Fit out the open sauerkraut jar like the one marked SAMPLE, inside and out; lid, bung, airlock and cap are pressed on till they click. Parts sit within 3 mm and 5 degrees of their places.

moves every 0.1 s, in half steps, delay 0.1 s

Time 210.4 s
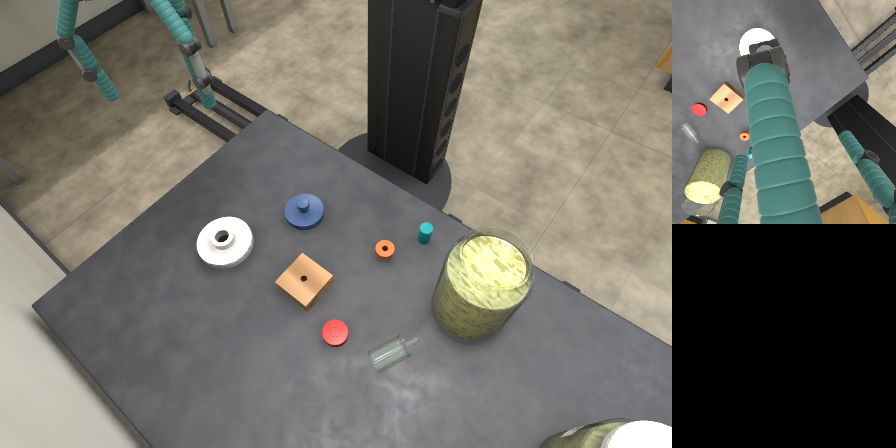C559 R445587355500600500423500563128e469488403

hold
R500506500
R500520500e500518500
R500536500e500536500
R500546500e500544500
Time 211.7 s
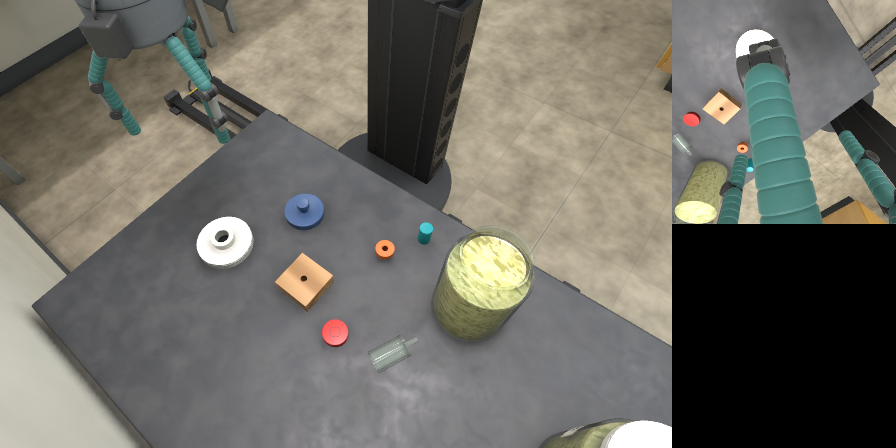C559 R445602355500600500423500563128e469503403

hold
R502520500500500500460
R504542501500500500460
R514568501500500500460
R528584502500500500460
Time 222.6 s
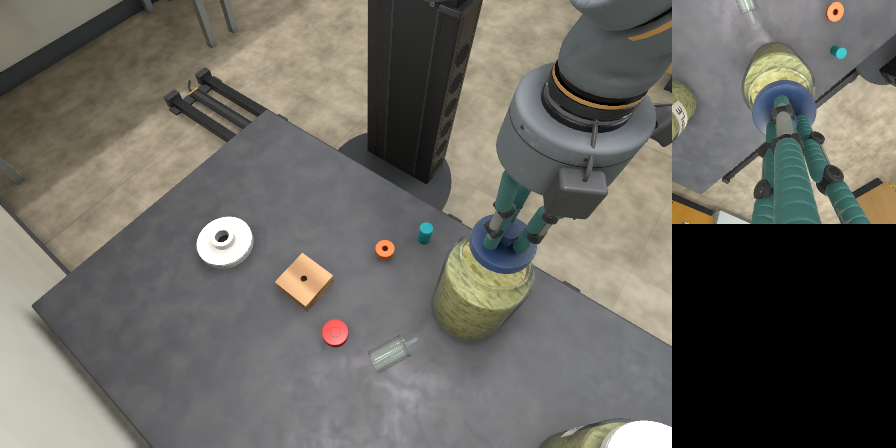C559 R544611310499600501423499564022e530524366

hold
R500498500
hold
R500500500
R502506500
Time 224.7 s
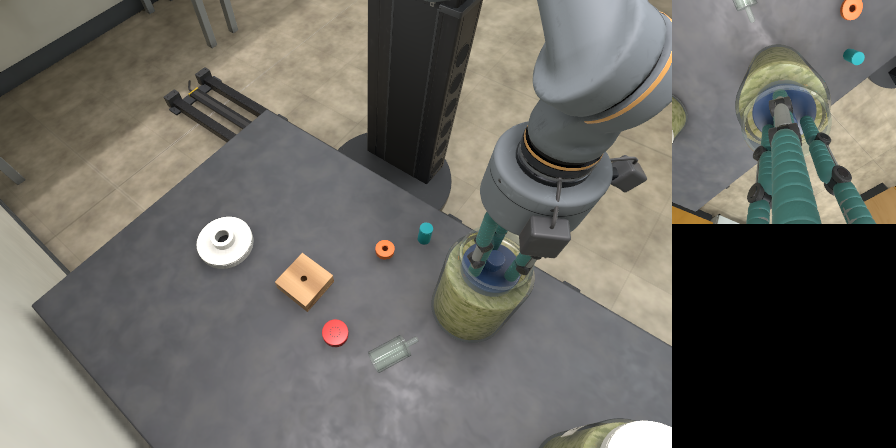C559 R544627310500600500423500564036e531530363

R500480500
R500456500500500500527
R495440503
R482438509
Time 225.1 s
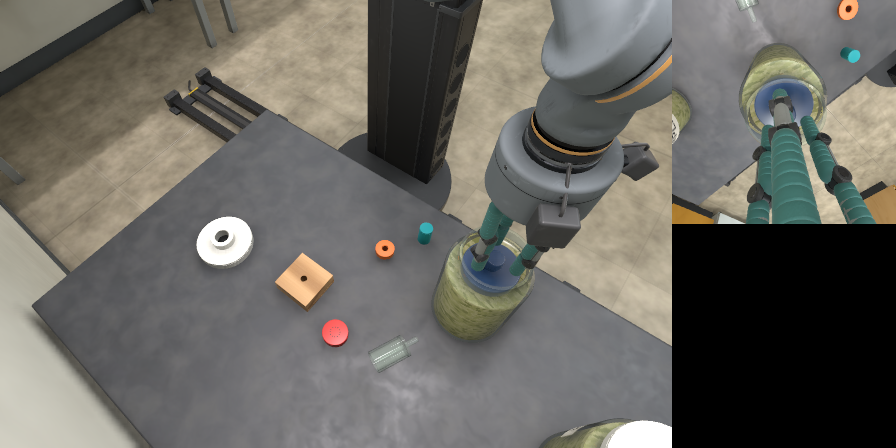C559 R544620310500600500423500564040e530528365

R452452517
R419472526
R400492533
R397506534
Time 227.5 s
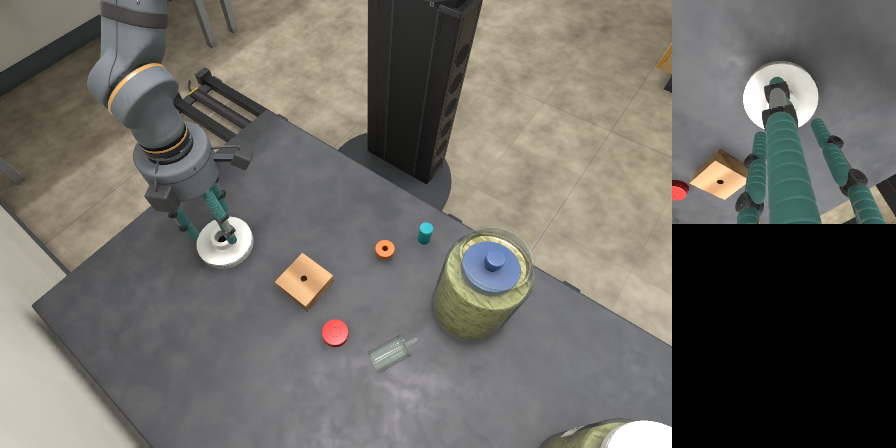C559 R440654344501600500424501564063e459535378

R500500500
hold
R502502500
R502510500
R502520498502498500500
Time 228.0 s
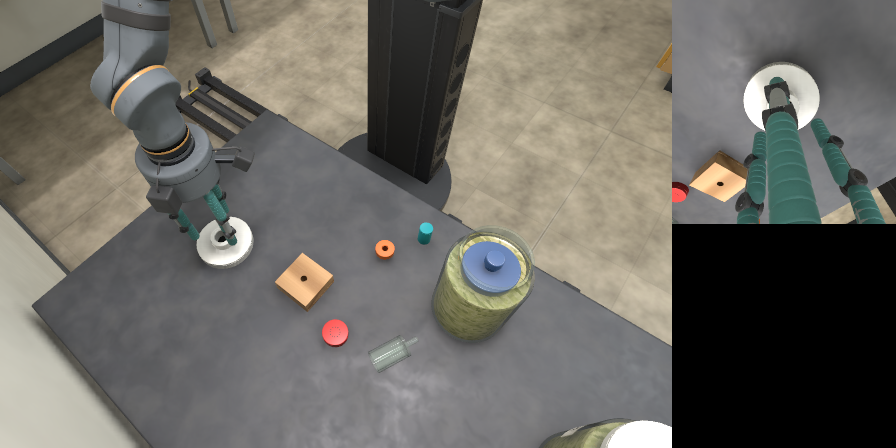C559 R440655344500600500424500565063e459535378

R500528498
R500532500
R500528500
R500520500
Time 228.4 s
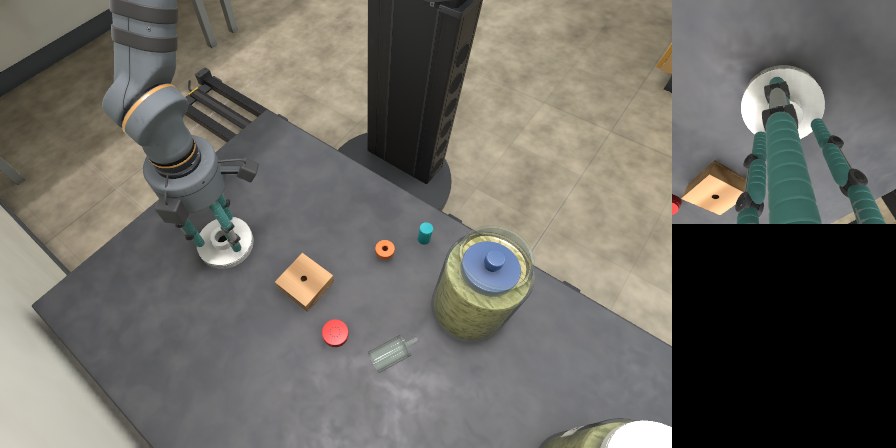C559 R440661344500600501423500564063e458540376

R500510500
hold
hold
R498500500500500500464
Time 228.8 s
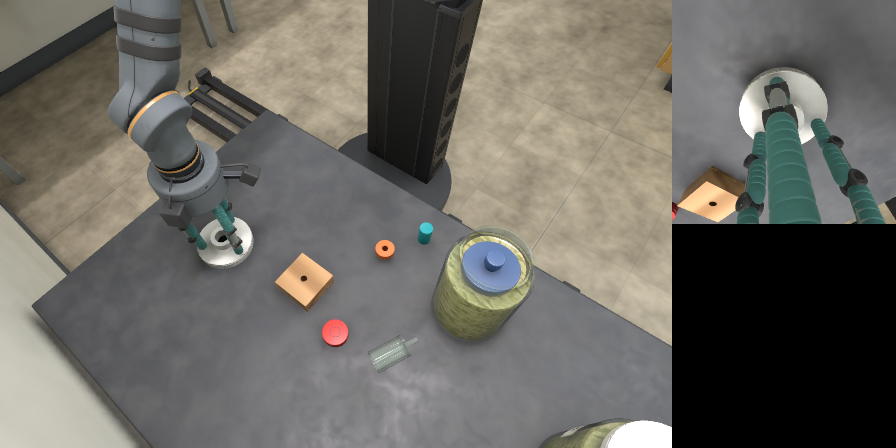C559 R440663344500600500423500564063e458542376

hold
R500500500
hold
hold
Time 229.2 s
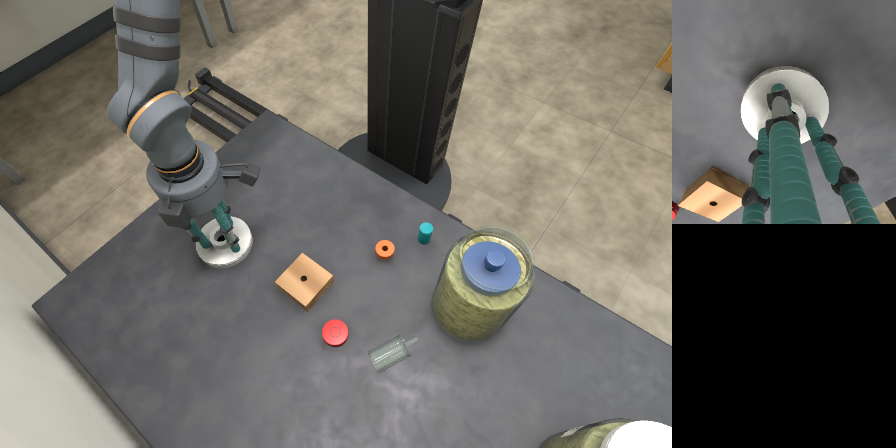C559 R440663344500600500423500564045e458542376

hold
hold
hold
hold
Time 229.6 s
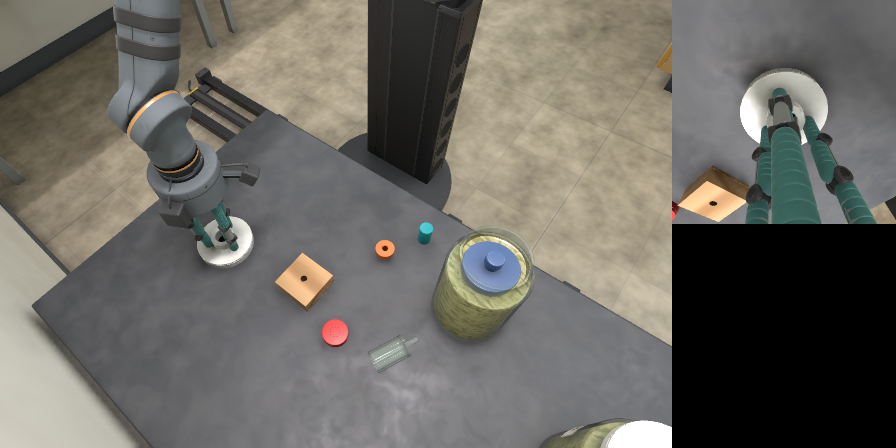C559 R440663344500600500423500564039e458542376

hold
R500482500
R502460498
R520436494
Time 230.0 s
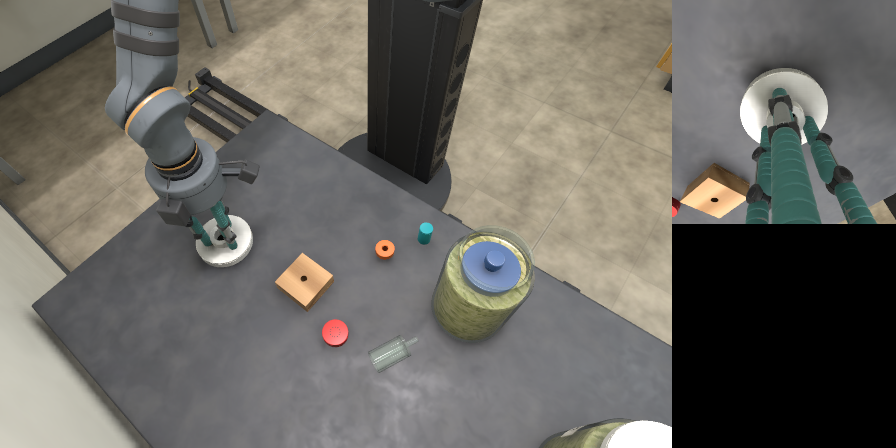C559 R440659344500600500423500564039e459539377

R539424490
R559422481
R574430476
R583436474
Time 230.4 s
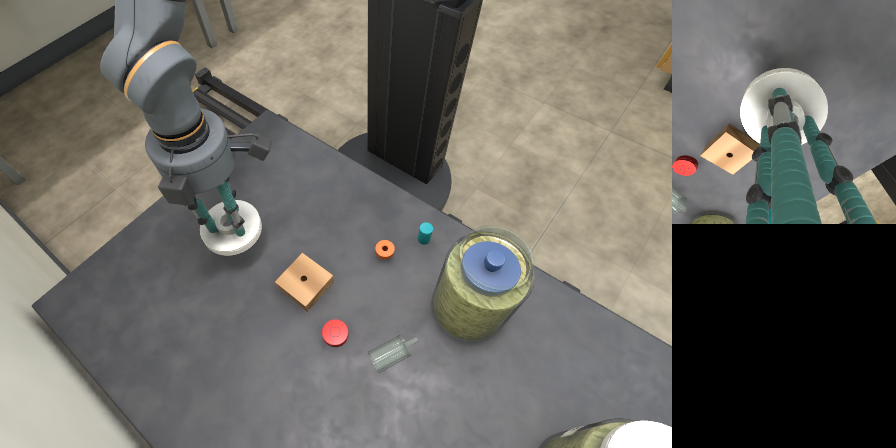C559 R452642340500600500423500564039e469525378

R587440473
R590444471
R590448469
R592452470
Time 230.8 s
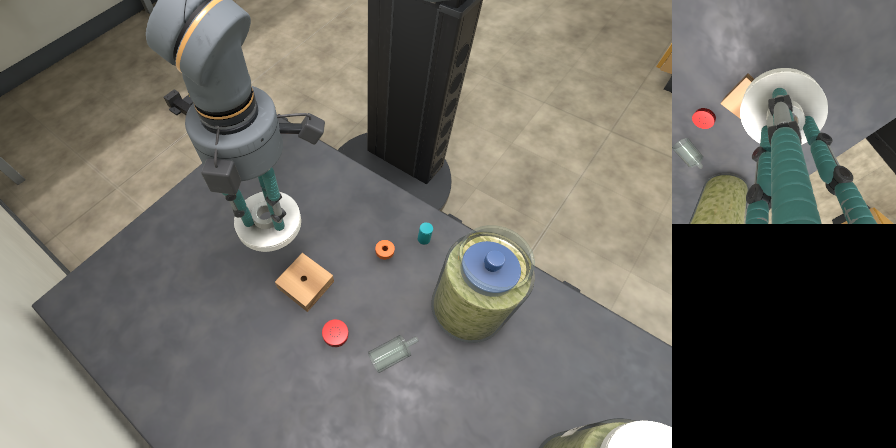C559 R469631335500600500423500564039e479519378

R592452470
R594454470
R596456468
R594460468
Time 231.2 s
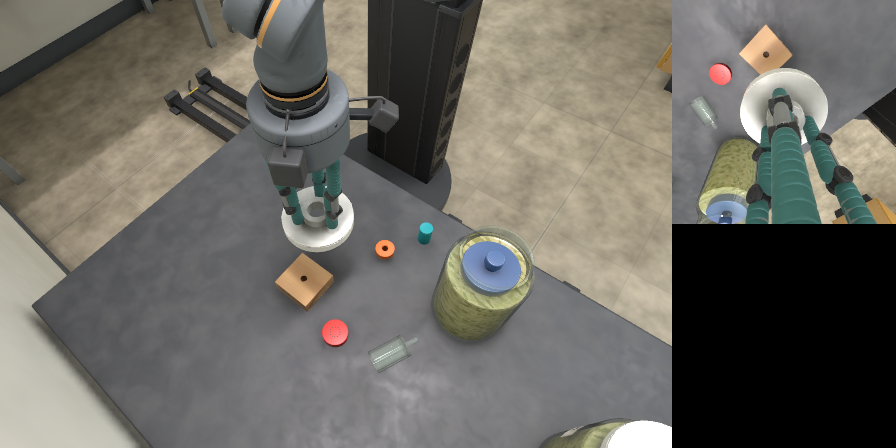C559 R492619327500600500423500564039e497513377

R596462468
R596464468
R596466468498500500500
R599468467
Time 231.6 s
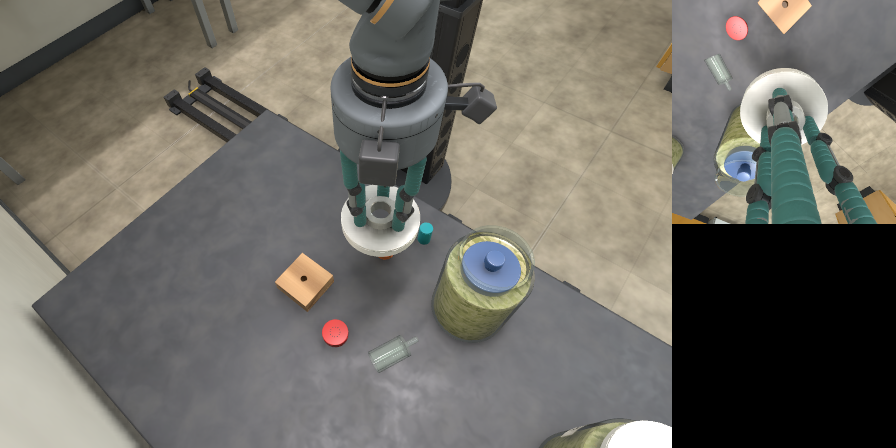C559 R511612321500600501423499564039e507513375

R599474467
R601482465
R597490467
R583508472
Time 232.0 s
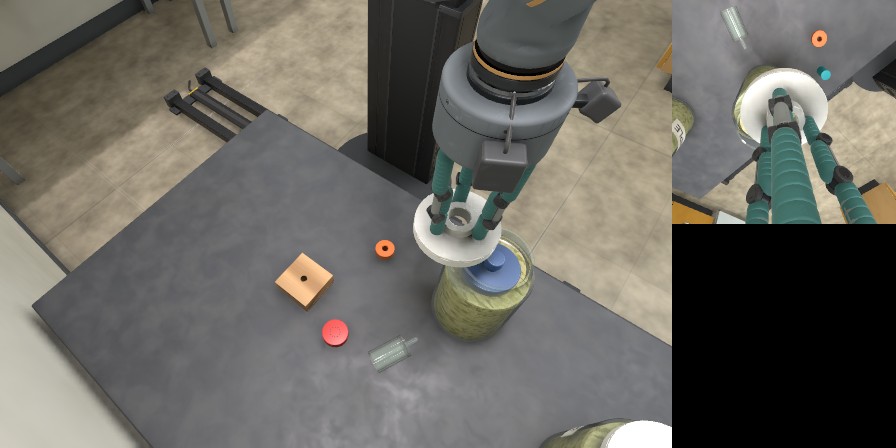C559 R533607314500600500423500564039e521517371

R564524478
R533532486
R509532494
R498520498
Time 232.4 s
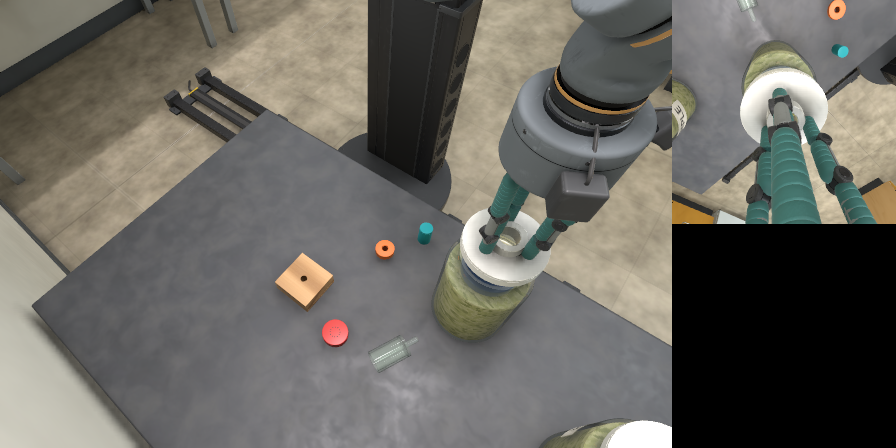C559 R545612310499600500423499564039e531525366

hold
hold
hold
R500502500
R498506502
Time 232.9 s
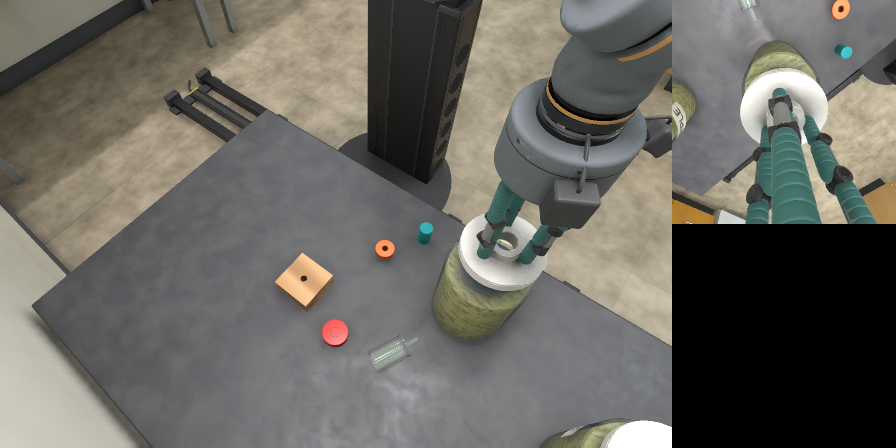C559 R545614310500600500423500564039e531525366

R498510502
R500510500
R500510500502500500500
R500510500
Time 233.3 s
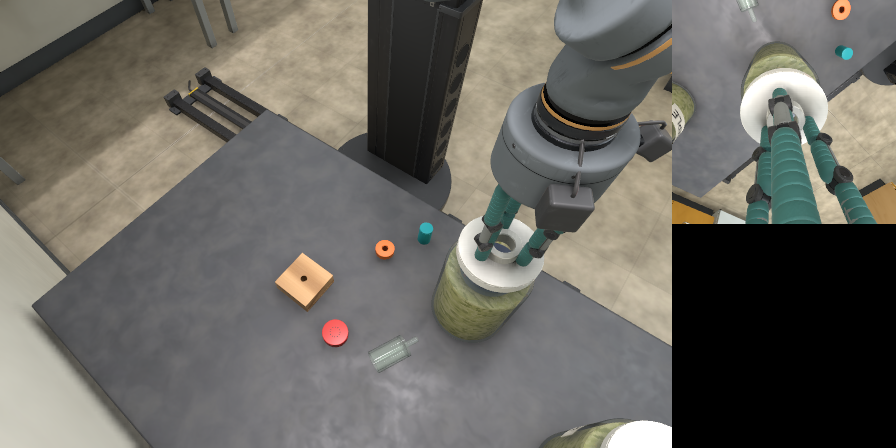C559 R544616310500600500423500564039e530526366

R500510500
R500510500
R500512500
R500512500
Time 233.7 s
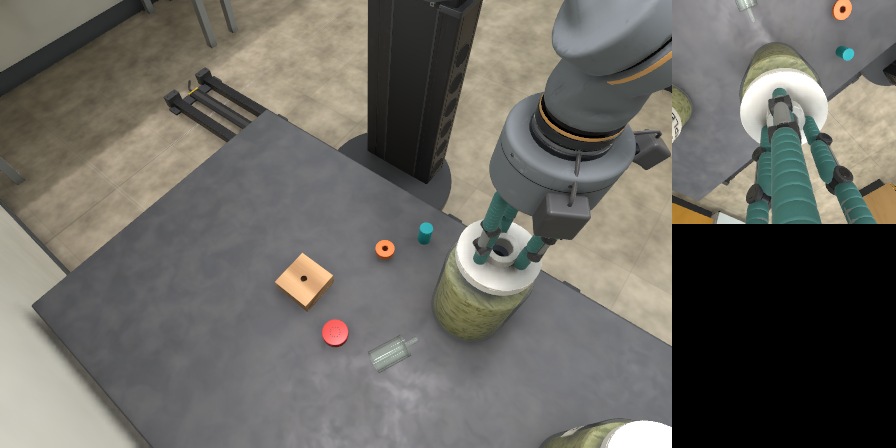C559 R544618310500600501423499564039e531527365

R500512500
R500516500
R500520500
R502524500
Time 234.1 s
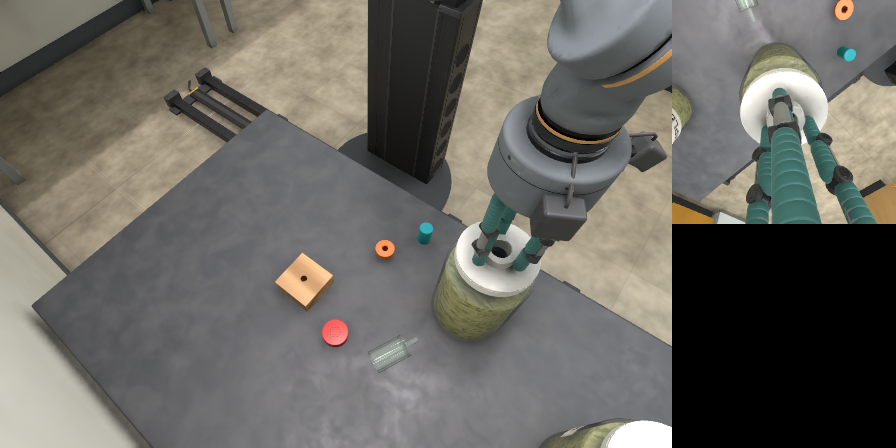C559 R544619310500600500423500564039e531528365

R502528500
R501502496
R500502498
hold
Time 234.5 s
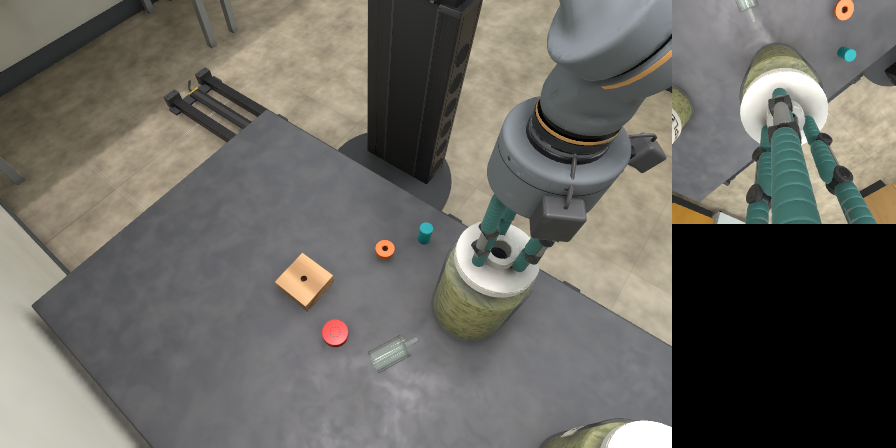C559 R544619310500600500423500564039e531528364

hold
hold
hold
R502500500
R502498500
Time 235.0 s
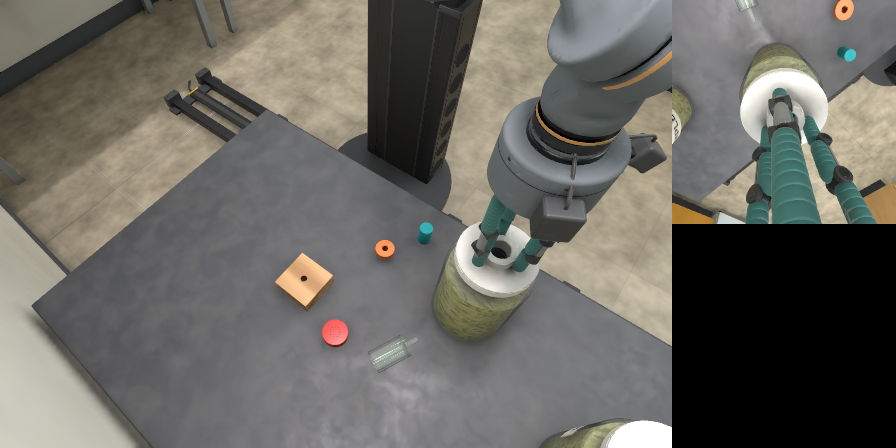C559 R544619310500600500423500564039e531527365

hold
hold
R502498500500500500515
hold
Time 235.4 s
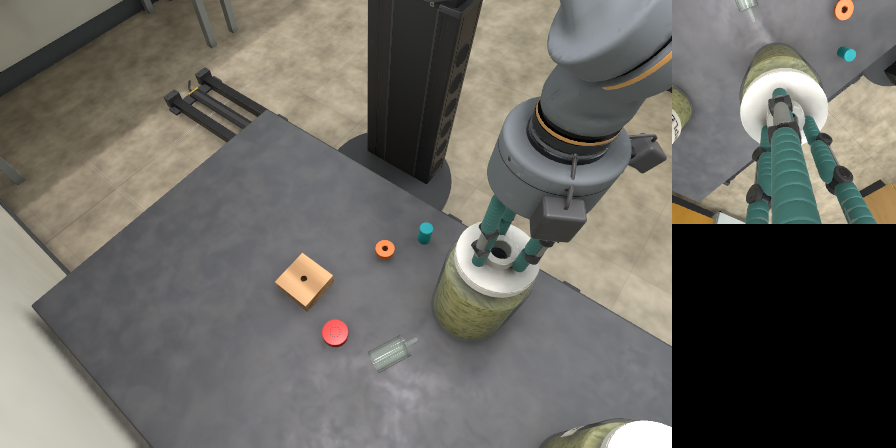C559 R544619310500600500423500564039e531527365

hold
R500500502
R498500502
hold
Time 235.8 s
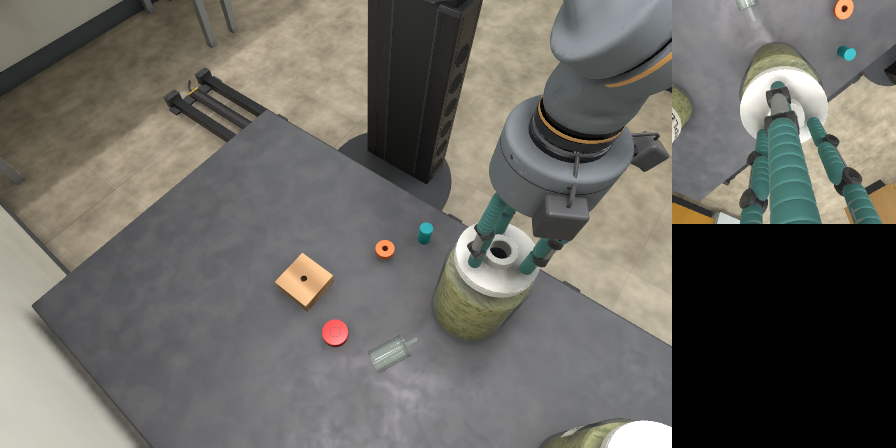C559 R544619310500600500423500564054e531527365

R500490500
R500470500
R495448505
R485434511
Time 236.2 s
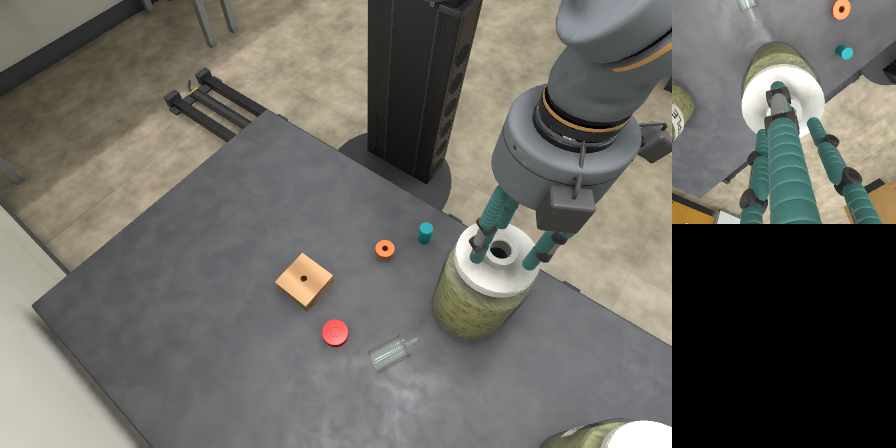C559 R544614310500600500423500564054e531526366

R468444526
R446474546
R431508557
R426536561
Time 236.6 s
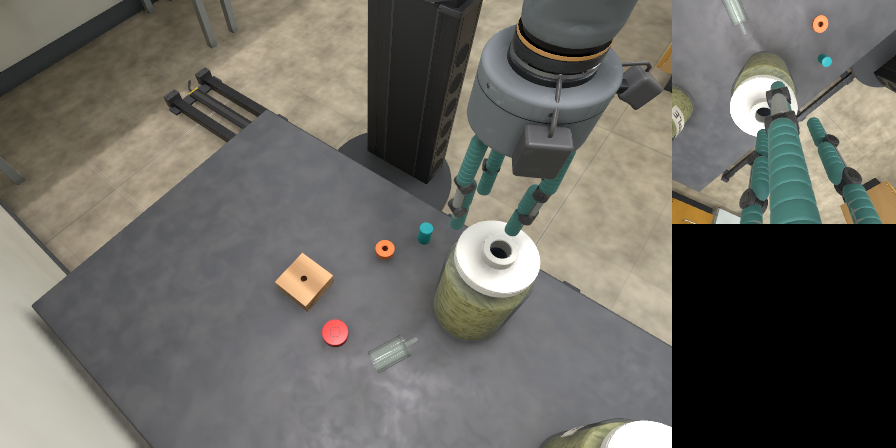C559 R536605317500600500423500564054e525516372

R434558556
R443572552
R450582545
R456590538
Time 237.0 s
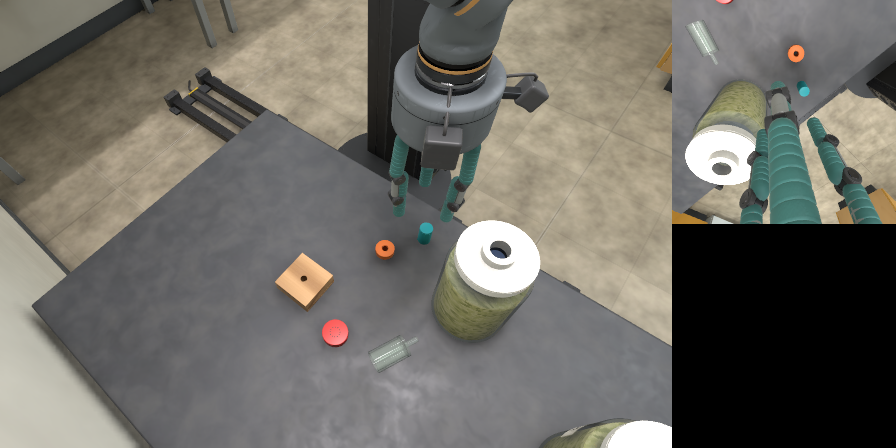C559 R520621331500600500423500564054e513511377

R463596529500500498500
R473600523
R480598516
R490590510
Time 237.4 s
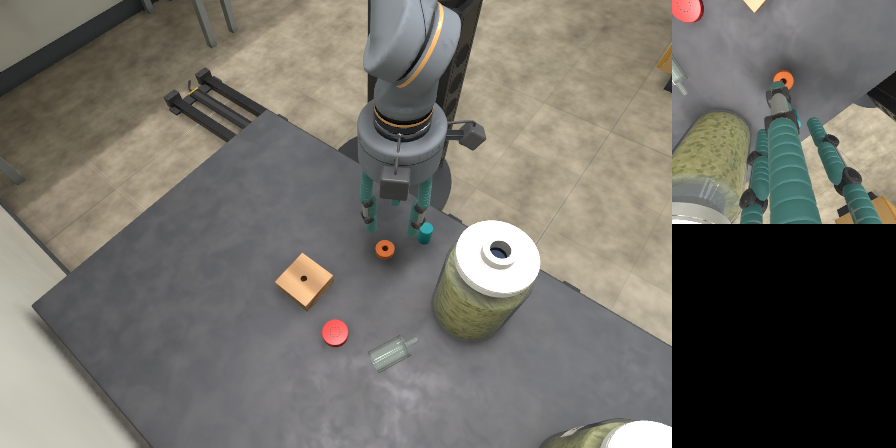C559 R514640336501600501423500564054e510517372

R495574503
R500552500
R500530500
hold
